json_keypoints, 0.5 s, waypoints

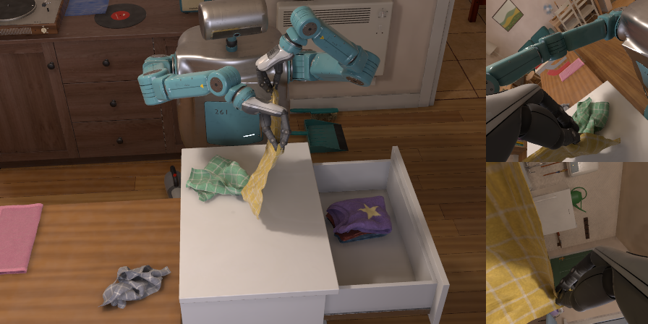R 661 106 526, 64 18 -74, 20 90 39, 0, tips 13 40 125, 21 49 125, 4 49 125. L 398 105 528, -1 8 -100, -14 99 8, 0, tips 15 -38 125, 21 -49 125, 4 -47 126. Base. Camera 1986 -30 1600, -76 2 -65, 5 100 -2
{"right": {"points": [583.6, 84.3, 615.5, 658.7, 96.8, 522.2, 662.8, 114.7, 530.0], "thumb": [12.8, 39.8, 124.9], "index": [21.2, 48.9, 125.2], "middle": [4.1, 49.4, 125.5]}, "left": {"points": [400.0, 94.7, 647.5, 396.8, 114.6, 528.8, 399.6, 94.8, 527.1], "thumb": [15.0, -38.5, 125.5], "index": [21.1, -48.8, 125.2], "middle": [3.7, -47.1, 125.5]}, "base": [0.0, 0.0, 0.000]}

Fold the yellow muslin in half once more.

{"right": {"points": [584.5, 75.9, 603.7, 659.2, 96.6, 511.5, 663.0, 114.0, 520.6], "thumb": [15.4, 47.2, 122.8], "index": [20.2, 42.6, 123.4], "middle": [3.7, 47.5, 125.4]}, "left": {"points": [400.1, 94.5, 637.9, 396.6, 115.2, 519.3, 399.4, 95.4, 517.5], "thumb": [15.8, -47.4, 122.9], "index": [20.5, -44.1, 123.6], "middle": [4.1, -44.5, 124.2]}, "base": [-0.7, -0.1, 0.000]}
